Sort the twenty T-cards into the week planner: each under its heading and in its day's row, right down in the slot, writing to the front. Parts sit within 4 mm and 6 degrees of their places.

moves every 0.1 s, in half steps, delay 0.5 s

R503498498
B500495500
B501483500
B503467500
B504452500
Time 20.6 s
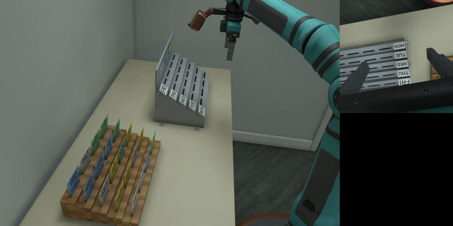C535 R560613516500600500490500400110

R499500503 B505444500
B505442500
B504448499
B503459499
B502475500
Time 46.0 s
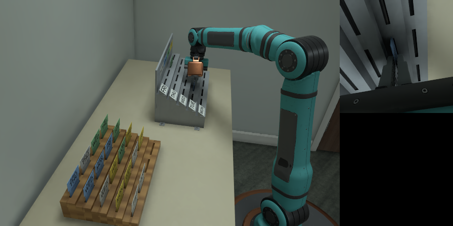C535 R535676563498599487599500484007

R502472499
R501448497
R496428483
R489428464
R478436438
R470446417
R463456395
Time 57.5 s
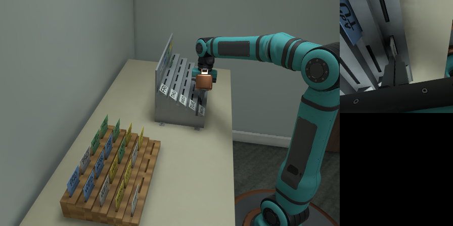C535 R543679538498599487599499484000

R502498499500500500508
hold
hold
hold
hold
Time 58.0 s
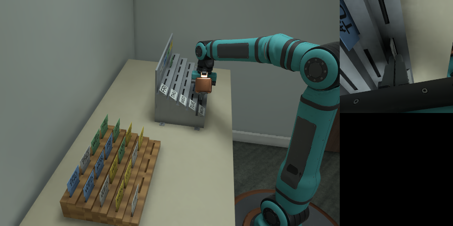C535 R543681538498599487599500484000

R502472499
R501450494
R495430482
R485428462
R473436437
R461446415
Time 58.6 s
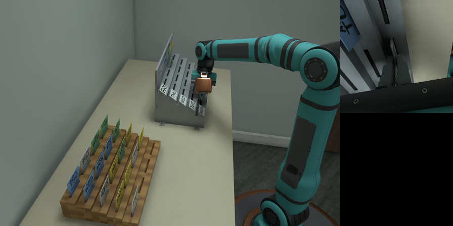C535 R543681538498599487599499484007

R454456394
R448466381
R445476371
R443482365
R442490364
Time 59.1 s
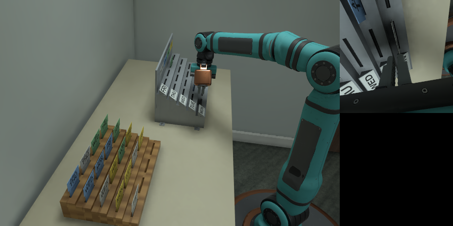C535 R540669531499599487599499484007

R441492362
R441496362
R441498362
R441500362
R441502362
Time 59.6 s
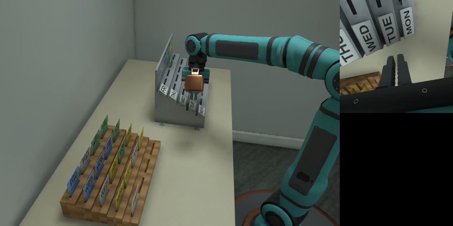C535 R530664510499599488599499484007

R441500362
R441500362
R441498362
R439500363
R439498363
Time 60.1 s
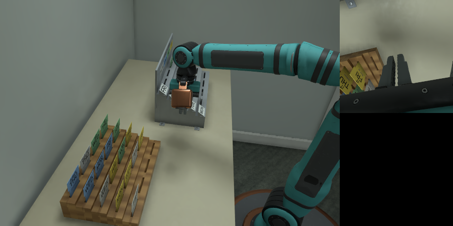C535 R516663479499599488599499484007

R439500363497500502518
R439500363
R441502362
R441506362
R439508363
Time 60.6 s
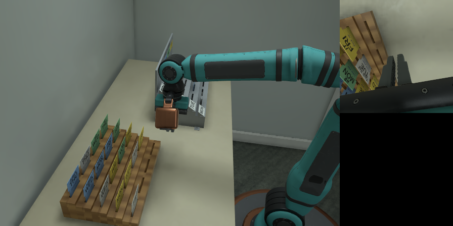C535 R504663451499599488599499484007

R441514369
R444520374498500501500
R450526387
R456532400
R466536422
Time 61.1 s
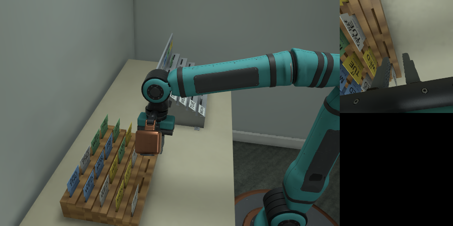C535 R491664423499599488599499484025

R474538443
R487526465
R495514484
hold
hold
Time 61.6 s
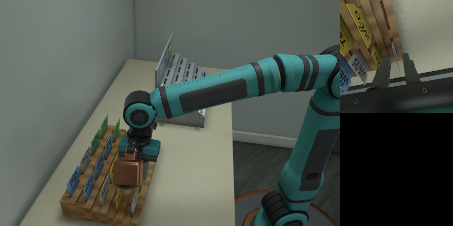C535 R480669400498599488599500484025

hold
hold
hold
R502498503
hold
hold
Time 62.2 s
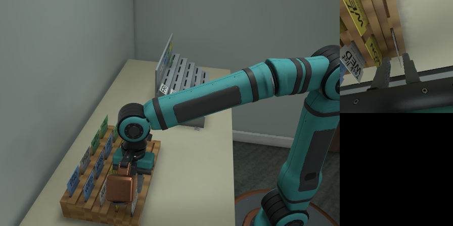C535 R478673394498599487599500484025

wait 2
R501514502
R501530502
R501540502
R503534501
R503520501
hold
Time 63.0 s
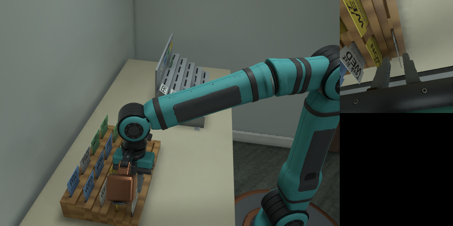C535 R478673394498599487599500484025

hold
R501500502500500500490
hold
hold
hold
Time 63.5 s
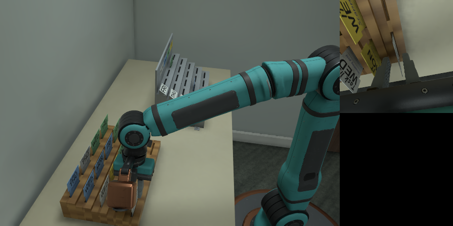C535 R478680394498599487599500484025

R503496501500500500486
hold
hold
hold
R502478499
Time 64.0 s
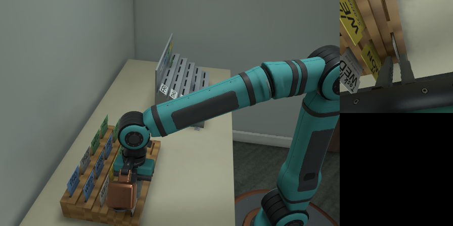C535 R478680394498599487599500484015

R503458501
R503434508
R505422523
R507414548
R512414573
R516416597
